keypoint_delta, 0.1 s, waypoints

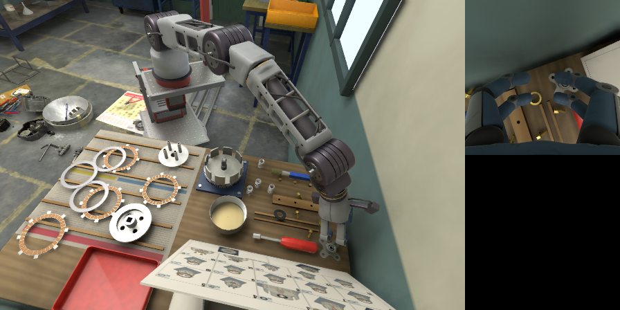R 323 579 230, 41 88 -22, -48 1 -88, 34, tips 18 -25 131, 18 25 131, -18 25 131, -18 -25 131. Camera 626, 4 77 64, 100 -5 0

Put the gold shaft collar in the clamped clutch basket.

R508508511477512508475512510t500500500i500500500m500498500r500501500
